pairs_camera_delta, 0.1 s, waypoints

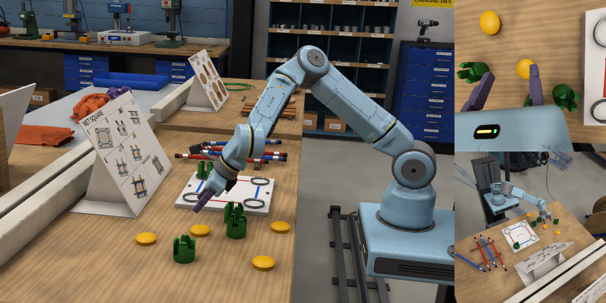R -65 116 1315, -61 73 30, 10 -31 95, 64. Camera 616, 4 -95 -31

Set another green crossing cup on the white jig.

position x=+1 y=+38 z=-88 rotation rx=-0.1 ry=+7.0 rz=+2.7
